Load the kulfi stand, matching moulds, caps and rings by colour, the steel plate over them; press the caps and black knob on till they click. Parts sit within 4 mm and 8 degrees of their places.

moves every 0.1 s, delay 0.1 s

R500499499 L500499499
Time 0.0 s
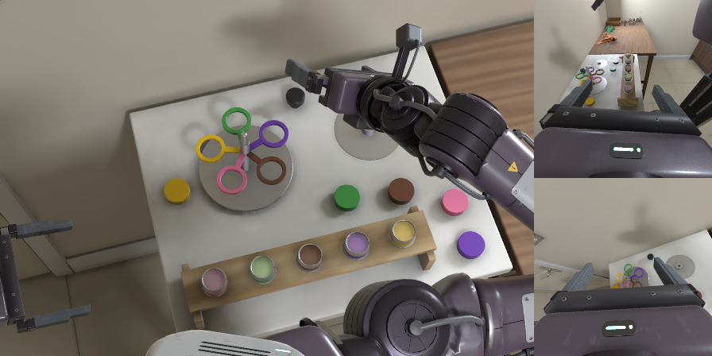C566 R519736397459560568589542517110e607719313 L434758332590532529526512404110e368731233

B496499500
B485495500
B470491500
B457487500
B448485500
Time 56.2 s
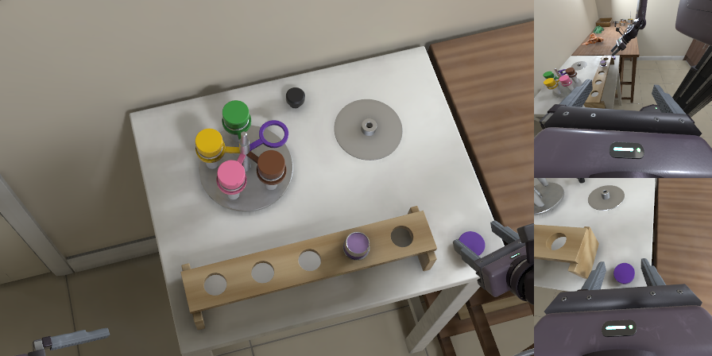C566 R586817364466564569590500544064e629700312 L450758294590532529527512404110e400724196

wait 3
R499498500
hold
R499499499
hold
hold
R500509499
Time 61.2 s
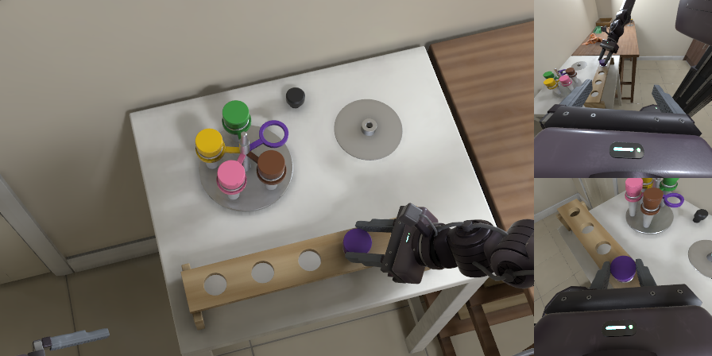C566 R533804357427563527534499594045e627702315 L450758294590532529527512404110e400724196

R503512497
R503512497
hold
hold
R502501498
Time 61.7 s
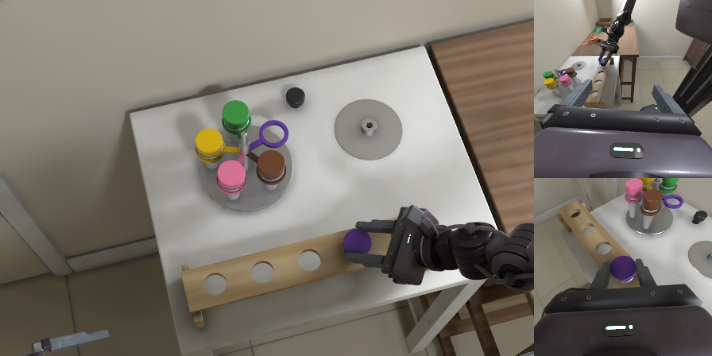C566 R533805357426562527534499594045e627703316 L449758294590532529527512404110e400724196

R501488499498502497500
R500468500499504498500
R498452500500505500500
R495448505501507500500
R491451513500509500500
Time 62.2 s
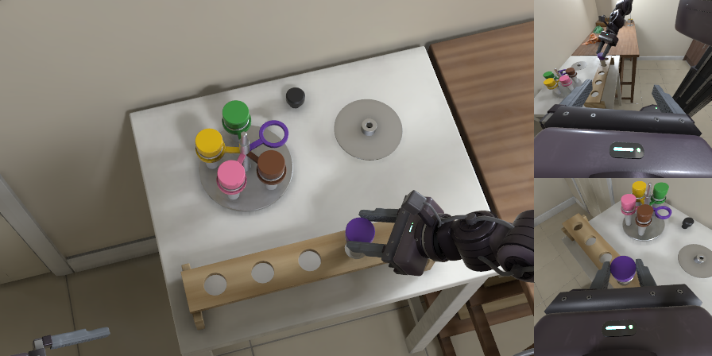C566 R533790357430564531540500592045e628692311 L450758295590532529526512404110e400724196

R485459523500510500500
R480466531500511501500
R477472536500511501500
R477477539501511500500
R476482540501511500500
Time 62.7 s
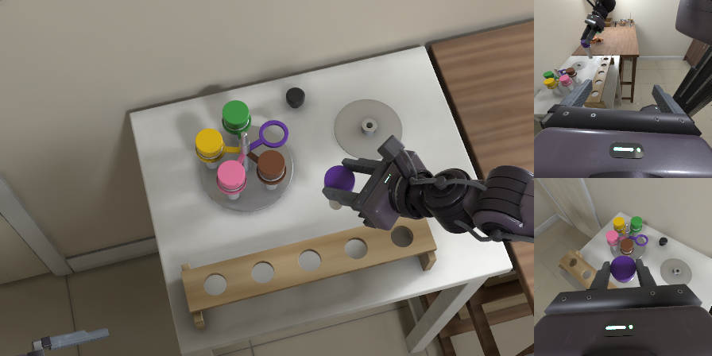C566 R522771373437564544557500582045e628692310 L449758294590532529527512404110e400724196

R474486540500511500500
R474489541500511500500
R474492541500510500500e462563532
R473496540500510500500e456549530
R474498538501510500500
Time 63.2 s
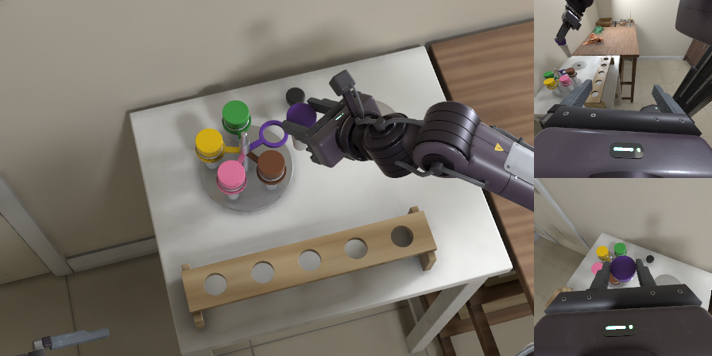C566 R508765397447564555573501569045e617725327 L450758295590532529527512404110e400724196

R479503530501509499500
R485507520500507499500
R493508510500504500500
R499506503501502501500
hold
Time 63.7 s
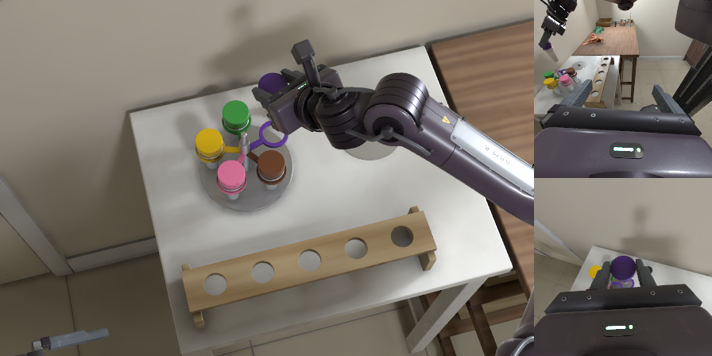C566 R499768409455564562581500559045e600737335 L449758294590532529527512404110e400724195

hold
hold
R500500499
R500501499
R501511499
R502523499499501499500
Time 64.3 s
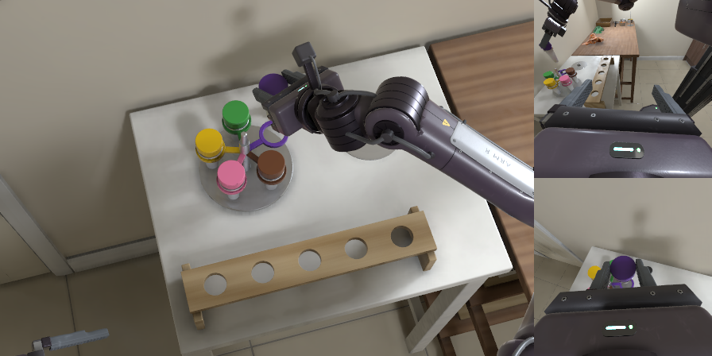C566 R499769409455564562581500559045e600737335 L449758294590532529527512404110e400724195

R502534499
R500540499
R500544499
R501541499
R502535498
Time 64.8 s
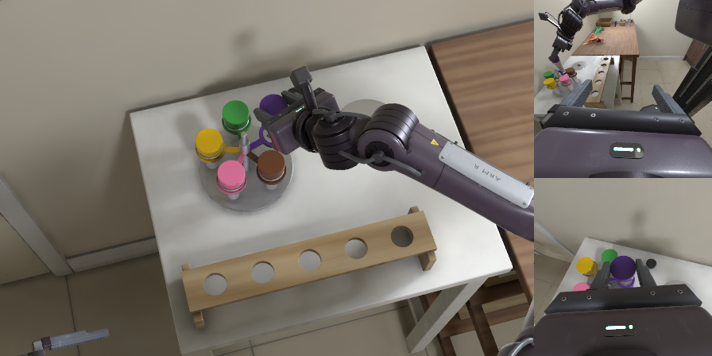C566 R499788410456565562582500558045e600742333 L450758294590532529527512404110e400724195

R501527498
R500520498
R500513499500500500513
R501507499
hold
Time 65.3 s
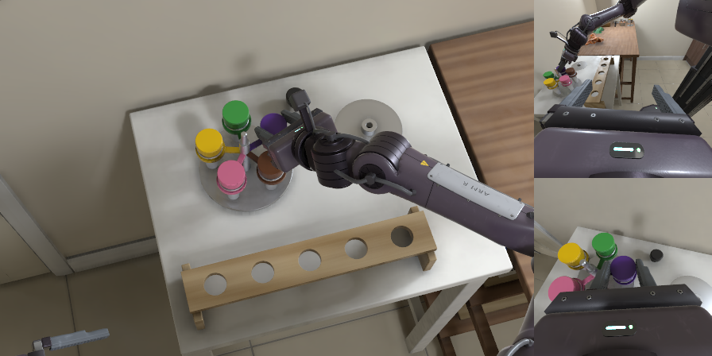C566 R500802409456565562582500558045e599746331 L450758294590532529527512404110e400724195

hold
hold
hold
R502487499501500501500
R506476500501501501490
R522476505502503501500
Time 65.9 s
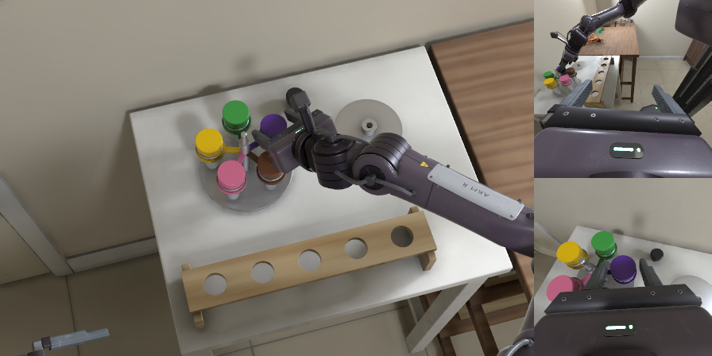C566 R500801409456565562582500558058e600746331 L449758294590532529527512404110e400724195

R537485509502504501500
R545500511502504501500
R546513511502504501500
R545522511502504501500
R544526510501503501500
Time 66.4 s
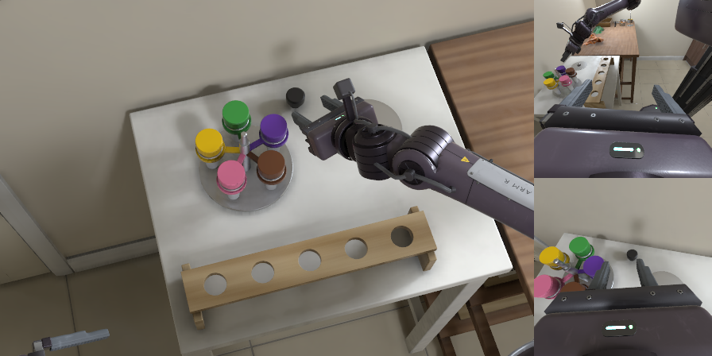C566 R518797414459562567585500552048e611737327 L450758294590532529527512404110e400724195

R543527509501503501500
R541526510502503501500
R533523508502502501500
R524519505501502500500
R514513502
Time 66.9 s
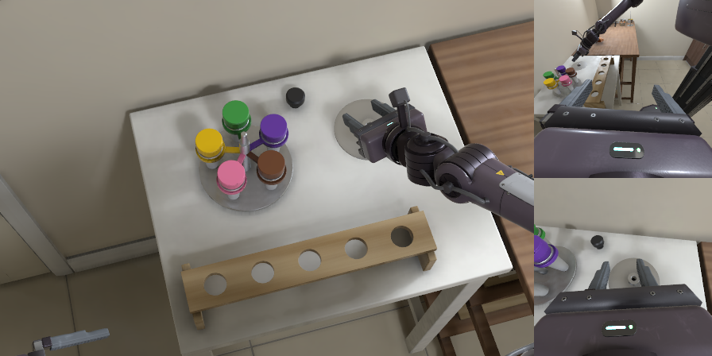C566 R541812420461559571588500548048e616735323 L450758294590532529527512404110e400724196

R505507500
hold
R500500498
hold
hold
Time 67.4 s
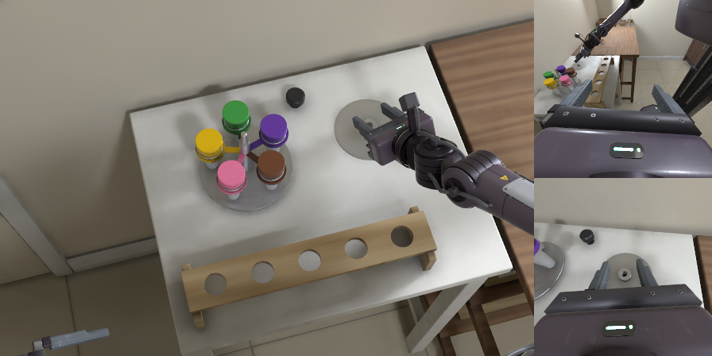C566 R544816421462559571588500547048e616736323 L450758294590532529527512404110e400724196

R500508499
R500518499
R500521499500500501500
R500517499501500501460
R500510499
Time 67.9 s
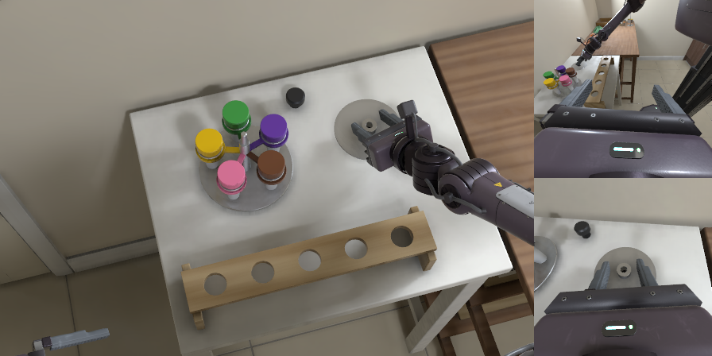C566 R544823421462559571588501547048e614741323 L450758294590532529527512404110e400724196

R500503499
hold
hold
hold
hold
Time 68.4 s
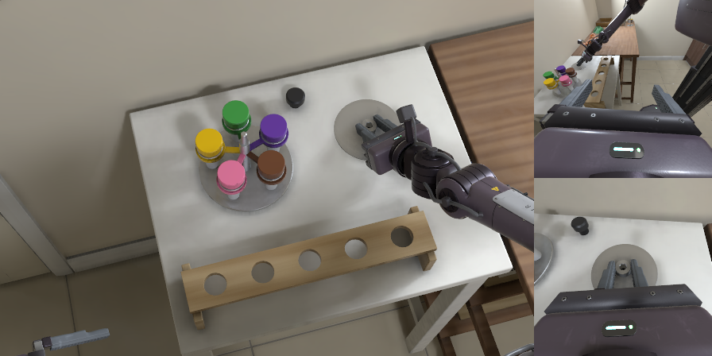C566 R544825421462558572588500547027e613743323 L450758294590532529527512404110e400724196

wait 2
R499487498500498500500
R498474498500497500500
R494459498500495500500
R488452495500493500500
R480450492501492500500
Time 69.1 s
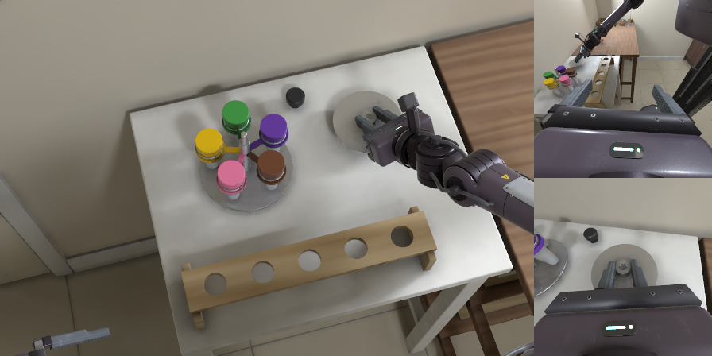C566 R542813421458559569585500552027e616736323 L450758295590532529527512404110e400724196

R472455489501492500500
R465462487500492500500
R460467485500491500500
R456473484500491501500
R454478483500492501500
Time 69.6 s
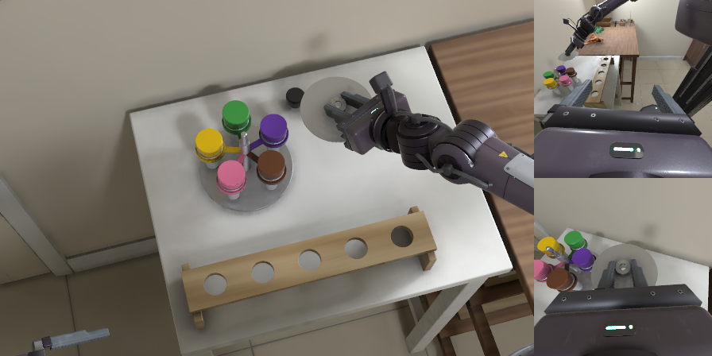C566 R525793414448559562576500565027e618729325 L450758294590532529527512404110e400724196

R452482482500492500500
R452486481501493500500
R451490481501493501500
R452493481500493500500
R460495485500494500500
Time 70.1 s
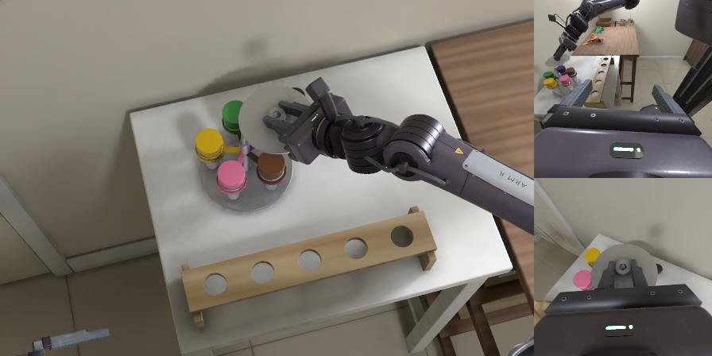C566 R498786405439559554566500575027e608737330 L450758294590532529527512404110e400724196

R470497488500496500500
R484501492500498501500
R494503496
hold
hold
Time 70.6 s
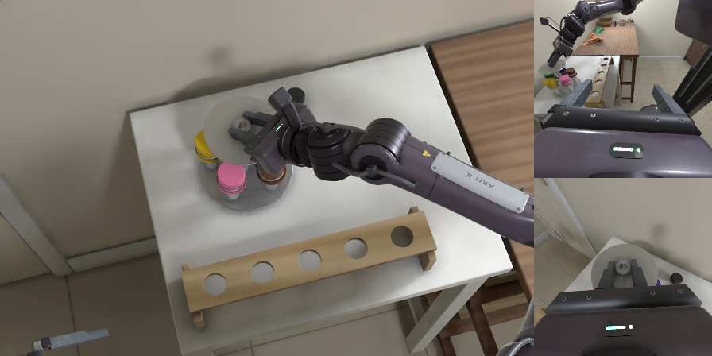C566 R486787401437559550562500578027e600742333 L449758294590532529527512404110e400724195

hold
hold
R502504500
R502509500501500499500
R502510499
R501509499500500500500
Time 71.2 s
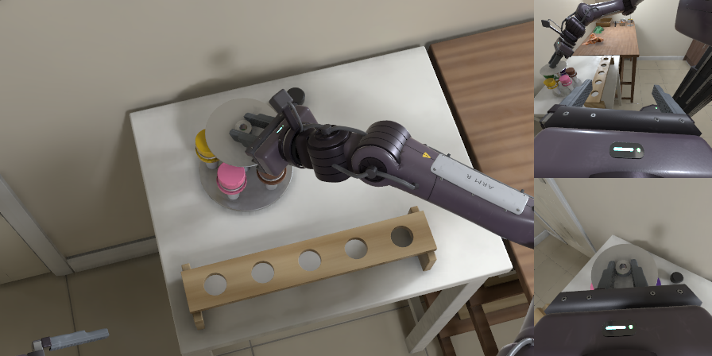C566 R487789401437559551562500578027e600743332 L449758294590532529527512404110e400724195

R501511499
R501514499
R501513499
R501511499500500500517
R501505498
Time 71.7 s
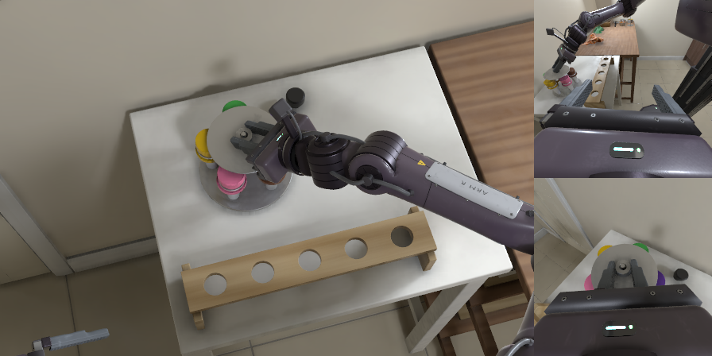C566 R487796401437559550562500578027e599745332 L449758294590532529527512404110e400724195

hold
R501499499
hold
hold
hold
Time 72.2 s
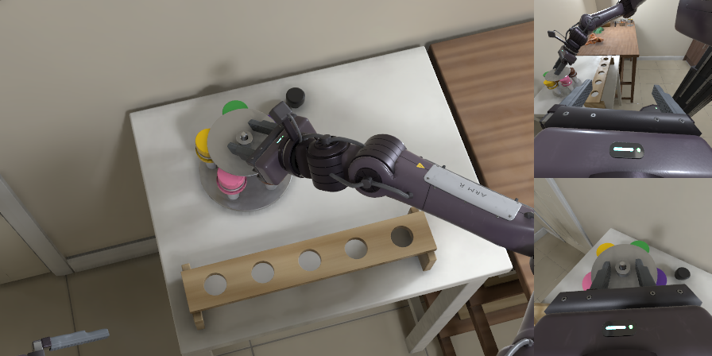C566 R487797401437559550562500578044e599746331 L450758294590532529527512404110e400724195

hold
hold
R501486501500501500500
R504474505500502500512
R514470517500504500500
R523475531500505500500
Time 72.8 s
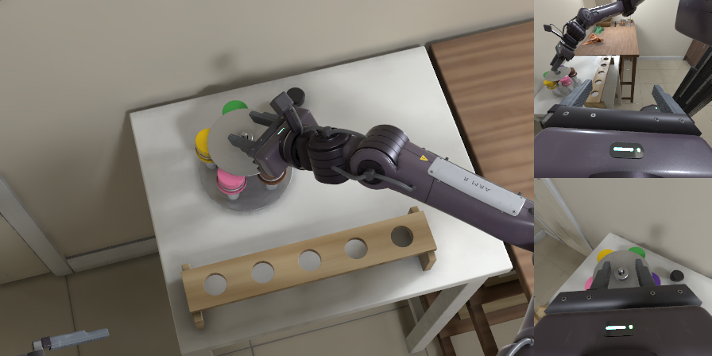C566 R488791403438559552564500577044e599744332 L449758294590532529527512404110e400724195

R529487541500506500500
R531501544500506500500
R530514542500505500500
R527523539500506500500
R522534531501506500500
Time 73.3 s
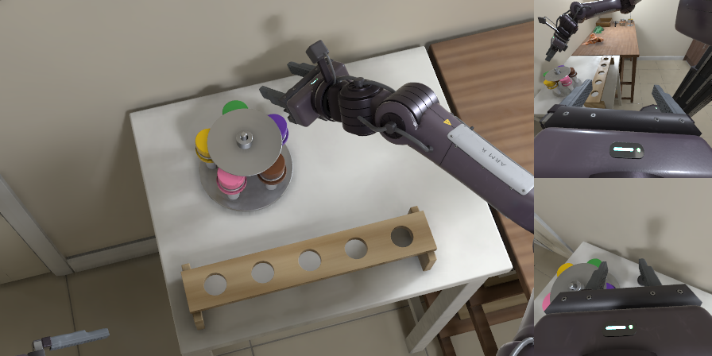C566 R504790426444559558572500570056e599741334 L450758294590532529527512404110e400724195

R516542522501506501500
R510542512500505500500
R505535504500504500500
R502523500
R501512499
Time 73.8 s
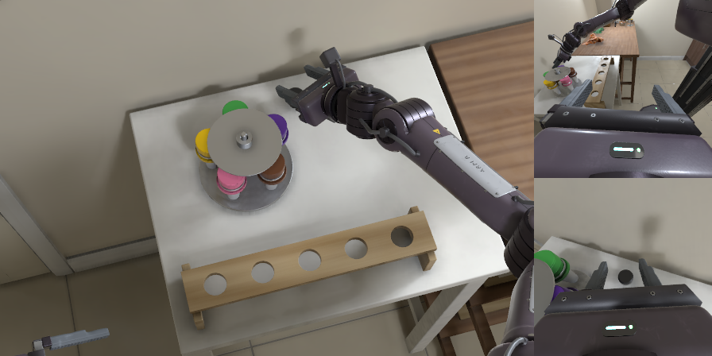C566 R510811435449559562578500563056e591748334 L450758294590532529527512404110e400724195

R500503498
hold
R501499499
hold
R500500499
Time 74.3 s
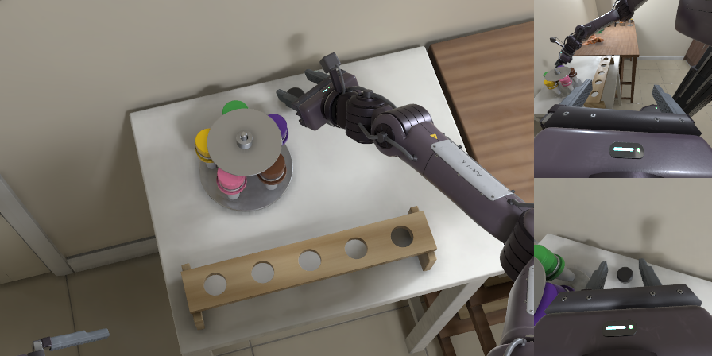C566 R510813435449559563578500563056e590749334 L450758294590532529527512404110e400724195

R500506499501501500500
R501512499
R501515499
R501515500
R501515499
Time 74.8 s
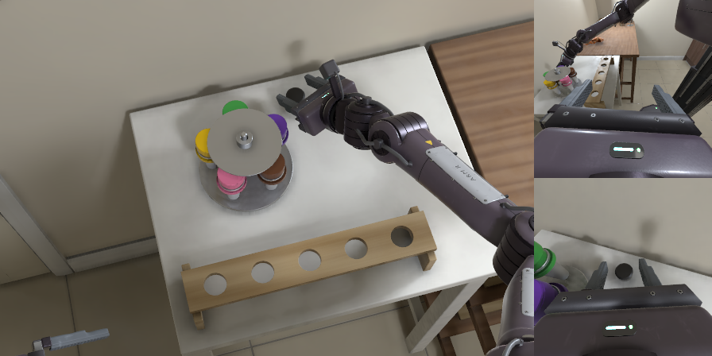C566 R510818435450558564578500562056e588751333 L450758294590532529527512404110e400724195

R500512498500500500460
R501507499500500500460
R501502499500500500460
R500500499500500500460
R500499499500500500474
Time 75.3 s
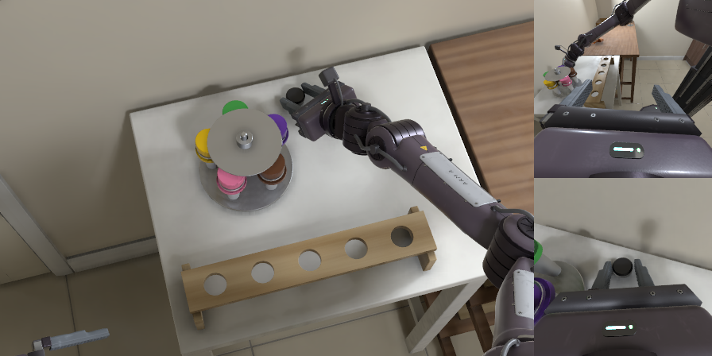C566 R510823436450558564578500562035e585753333 L450758294590532529527512404110e400724195

hold
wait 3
R500486498
R499472496
R496458492500499500500
R492452485
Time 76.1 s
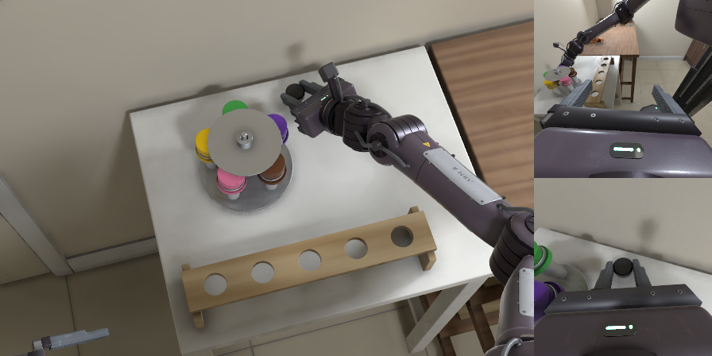C566 R510818435450559564578500562034e588751333 L449758295590532529527512404110e400724195

R486451478500499500500
R481457471500498500500
R477463467500498500500
R475468463
R473473460500499500500
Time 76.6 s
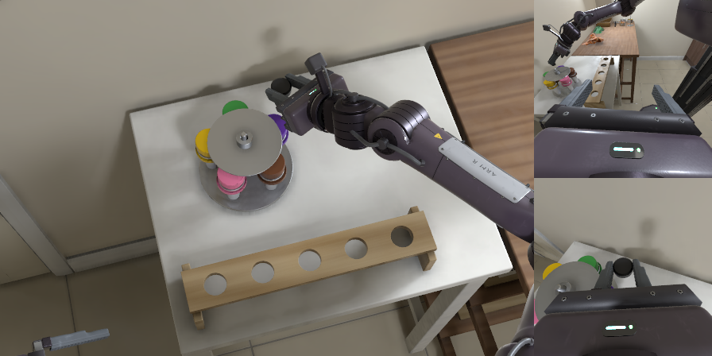C566 R501794422448559562577500564034e598744333 L450758294590532529527512404110e400724195

R473478459500498500500
R476483464
R481489471
R488496482
R495502492500499500500
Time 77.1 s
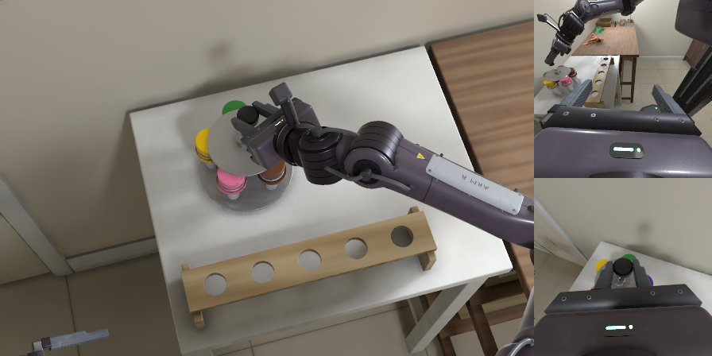C566 R488784403447559561575500566034e598743333 L449758294590532529527512404110e400724195

hold
hold
hold
hold
hold
hold
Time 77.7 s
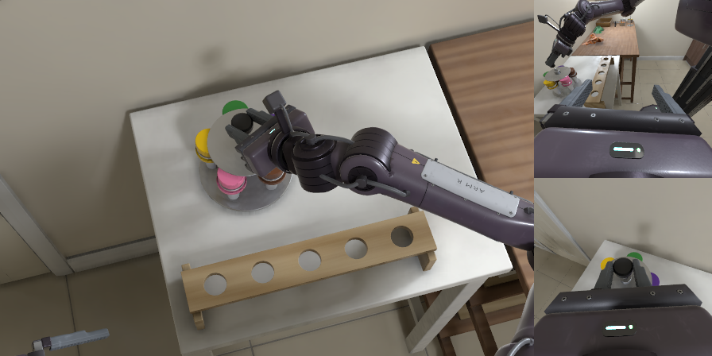C566 R487784401447559561575500566034e598744333 L449758294590532529527512404110e400724195

hold
R502500499
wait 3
R501505499500500501500
R501512500
R501516499
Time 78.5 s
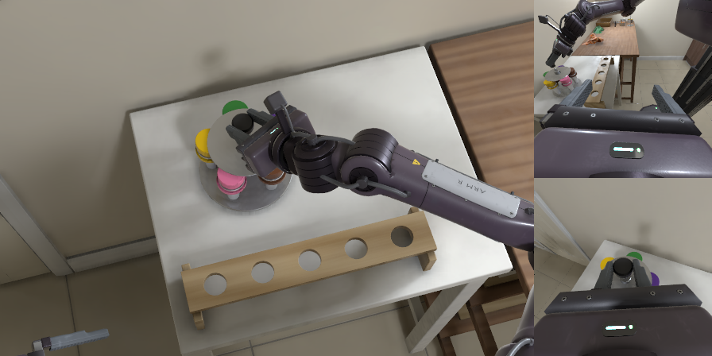C566 R487785401446559561575500566034e598744333 L449758294590532529527512404110e400724195

R501515499
R502515498
R503515498
R504521497499500499500
R505526497
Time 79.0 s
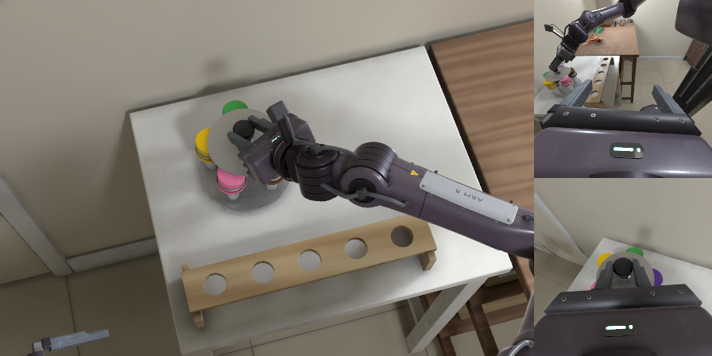C566 R487791401445556562575500566034e598746332 L450758294590532529527512404110e400724196

R505527497
hold
hold
hold
R503513497
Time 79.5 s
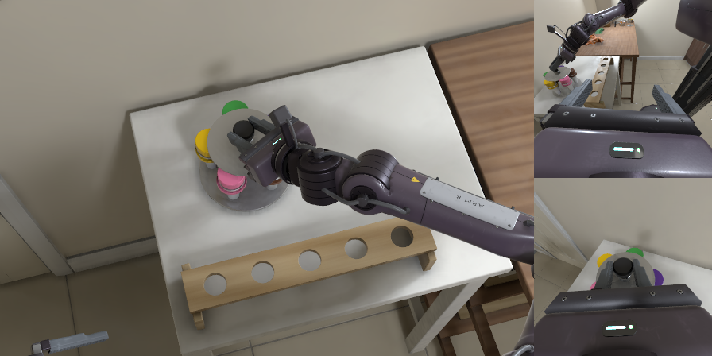C566 R487791401444554563575501566034e599746331 L449758294590532529527512404110e400724196

R501503498495500495528
R500500498
hold
hold
hold
